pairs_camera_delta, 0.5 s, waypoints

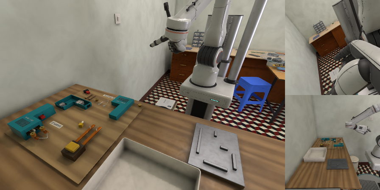R 131 -301 794, -44 1 90, 88 -22 43, 97, tips 21 -16 175, 22 143 178, 9 62 105, -14 57 94, -30 55 85. Base. Camera 433, 0 -86 -51

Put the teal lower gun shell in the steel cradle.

position x=-1 y=+0 z=+0 rotation rx=+0.0 ry=-0.1 rz=+0.0 grip=+1 thumb thumb_x=+0 thumb_y=+0 thumb_z=+0 index index_x=+0 index_y=+5 index_z=-2 middle middle_x=+0 middle_y=+0 middle_z=+0 ring ring_x=+0 ring_y=+0 ring_z=+1 little little_x=+1 little_y=+0 little_z=+0 | base forward=+38 left=-45 turn_left=+0.0
